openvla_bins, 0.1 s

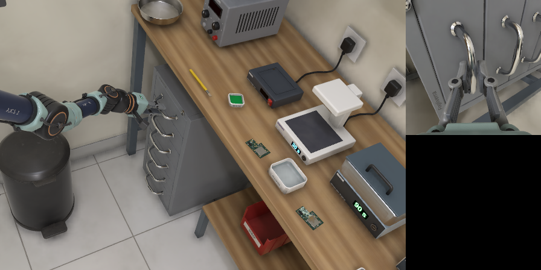R -151 -89 1592, 65 9 75, -59 69 42, 13. Camera 1199, 16 -64 -75

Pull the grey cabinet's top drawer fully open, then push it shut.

128 128 128 128 128 128 62
